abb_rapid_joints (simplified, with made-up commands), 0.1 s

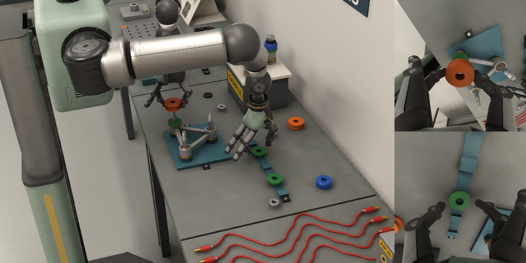R joints 97 13 -126 87 -55 8 -31, 543 -84 37, 1 0 -100, -96 -27 -1, 58, tips 0 -39 145, 23 102 129, 0 37 147, -23 103 129. L joints 103 26 -111 139 -71 -3 -9, 318 106 138, -2 0 -100, 87 -49 -1, 45, tips 0 32 144, 23 -83 144, 0 -30 146, -23 -83 144. Torso joints 805. Base. Camera 45 -1434 1067, 18 81 -56, 96 -26 -6
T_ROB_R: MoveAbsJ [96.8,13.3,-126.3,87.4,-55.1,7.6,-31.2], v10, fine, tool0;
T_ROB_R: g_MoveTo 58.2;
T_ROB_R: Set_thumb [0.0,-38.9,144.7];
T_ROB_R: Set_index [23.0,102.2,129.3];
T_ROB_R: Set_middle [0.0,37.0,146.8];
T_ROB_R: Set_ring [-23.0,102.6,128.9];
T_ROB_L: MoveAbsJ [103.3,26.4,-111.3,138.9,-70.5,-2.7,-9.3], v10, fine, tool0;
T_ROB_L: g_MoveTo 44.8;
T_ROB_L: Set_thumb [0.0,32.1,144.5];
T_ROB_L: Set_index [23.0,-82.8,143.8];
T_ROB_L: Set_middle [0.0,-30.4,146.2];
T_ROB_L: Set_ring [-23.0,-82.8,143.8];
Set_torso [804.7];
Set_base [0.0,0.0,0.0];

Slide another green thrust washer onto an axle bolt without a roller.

T_ROB_R: MoveAbsJ [95.7,13.0,-126.7,86.6,-54.6,7.0,-31.5], v80, fine, tool0;
T_ROB_R: g_MoveTo 48.8;
T_ROB_R: Set_thumb [0.0,-34.5,144.7];
T_ROB_R: Set_index [23.0,102.1,129.2];
T_ROB_R: Set_middle [0.0,32.7,146.8];
T_ROB_R: Set_ring [-23.0,102.7,128.8];
T_ROB_L: MoveAbsJ [102.2,26.1,-111.9,138.4,-70.4,-3.9,-9.6], v50, fine, tool0;
T_ROB_L: g_MoveTo 29.9;
T_ROB_L: Set_thumb [0.0,20.9,141.6];
T_ROB_L: Set_index [23.0,-87.7,140.2];
T_ROB_L: Set_middle [0.0,-12.4,141.5];
T_ROB_L: Set_ring [-23.0,-87.7,140.2];
Set_base [0.0,-0.1,0.0];
